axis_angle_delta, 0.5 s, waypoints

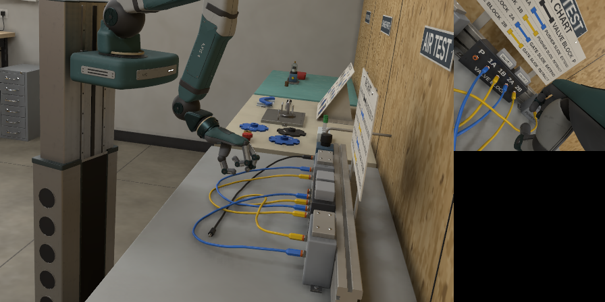R 471 -35 127, 37 -14 -92, 93 4 37, 14, tips 17 26 107, 17 67 107, 6 44 74. Base. Camera 978 -1271 582, -39 88 -28, 90 43 9

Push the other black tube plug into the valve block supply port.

position: -0.3 -12.7 -5.9; rotation: -0.85 0.45 0.28 34.6; gripper: 1.4; thumb: 0.0 0.0 0.0; index: 0.0 0.0 0.0; middle: 0.0 0.0 0.0
base: 0.0 0.0 0.0
